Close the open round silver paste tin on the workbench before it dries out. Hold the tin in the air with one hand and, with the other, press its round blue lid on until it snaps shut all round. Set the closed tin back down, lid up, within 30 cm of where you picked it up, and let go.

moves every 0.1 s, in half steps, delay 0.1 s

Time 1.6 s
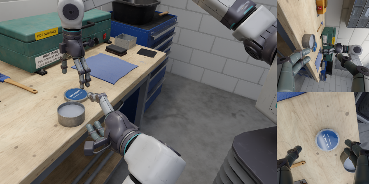C532 R453600418501600500575500434108t500437645i512562647m488562647e538508446 L481589355438516577490401513067t500544646i512460647m488460647e588590248

L501496498504498502500t500497500i500499500m500499500
hold
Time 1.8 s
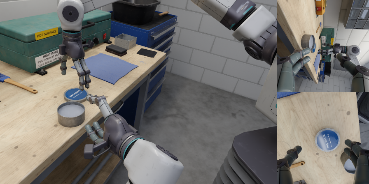C532 R453600418500600500575500434108t500437645i512562647m488562647e538508447 L481588354438516577490401512064t500542646i512461647m488461647e589591249

hold
hold
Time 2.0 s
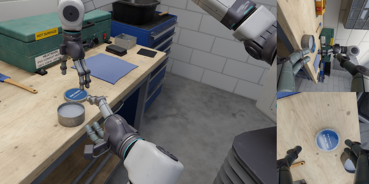C532 R453600418500600500575500434108t500437645i512562647m488562647e538508447 L481589354438515577490401512065t500542645i512460647m488460647e589591249

L504496500
R504494500 L506494501
R505492498 L507494499
